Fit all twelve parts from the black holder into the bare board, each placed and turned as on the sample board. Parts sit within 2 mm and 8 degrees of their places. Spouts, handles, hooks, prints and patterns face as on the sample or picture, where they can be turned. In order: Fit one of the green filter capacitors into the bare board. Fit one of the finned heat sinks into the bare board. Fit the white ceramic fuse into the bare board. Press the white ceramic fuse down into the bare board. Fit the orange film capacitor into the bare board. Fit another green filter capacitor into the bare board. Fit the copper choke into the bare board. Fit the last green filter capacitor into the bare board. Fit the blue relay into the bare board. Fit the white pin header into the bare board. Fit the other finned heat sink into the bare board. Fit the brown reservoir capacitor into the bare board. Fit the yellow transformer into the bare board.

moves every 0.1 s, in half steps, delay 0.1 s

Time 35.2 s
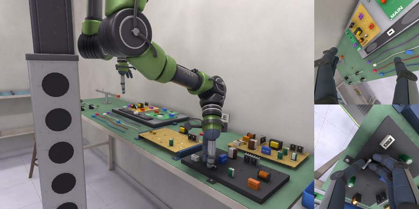C512 R542580403500600500514500599013t500487646i512523647m488511647e480487377 L454534566509584554486555417126t500575645i512426647m488426647e436487466

hold
Rm500501500
Rm500502501
Rm500501501
Rm500500501
Rt500507498m500493498
hold
Rt500507498
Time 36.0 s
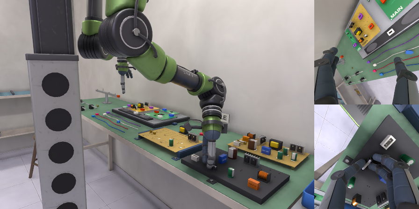C512 R542581403500600500514500599009t500490645i512523647m488510646e481487377 L454534566509584554486555417126t500575645i512426647m488426647e436487466

Rt500507498m500496498
Rt500507497
Rt500508497
Rt500509496
Rt500509496
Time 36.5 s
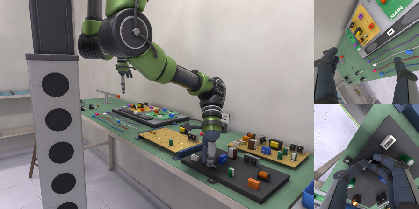C512 R542581403500600500514500599004t500495644i512523647m488510646e481487377 L454534566509584554486555418126t500575645i512426647m488426647e436487466

hold
hold
R500498500
R500496500
R500492500
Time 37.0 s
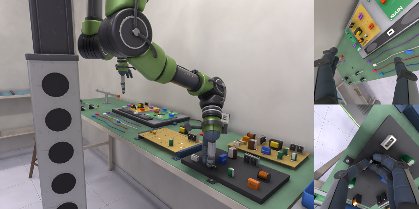C512 R542581403500600500514500599003t500497643i512523647m488511646e480487377 L454534566509584554486555418126t500575645i512426647m488426647e436487466

R500490503
R500490503
hold
hold
hold
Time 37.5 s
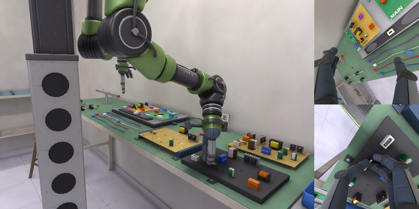C512 R542579403500600500514500599002t500498642i512523647m488512646e480487377 L454534566509584554486555418126t500575645i512426647m488426647e436487466

hold
R497480502502500499500
R491462509502500496500
R476444532504500495500
R457440560504500495500
